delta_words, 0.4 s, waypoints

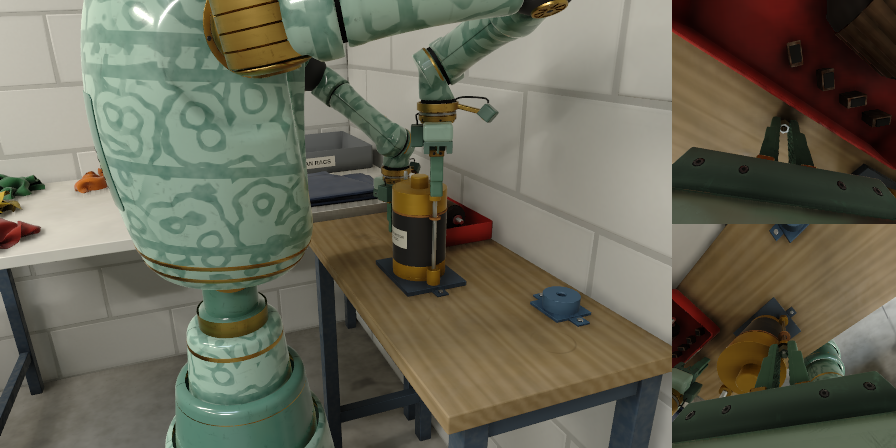R 167 265 894, 0 100 -1, -15 -1 -99, 12. L 126 448 1187, -1 100 -1, 61 0 -79, 12. Base. Camera 1243, -2 34 94, 100 4 0

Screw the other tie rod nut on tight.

R away 1 tipaway 1 cw 53 close 12 L near 1 tipaway 0 close 12 B500500500
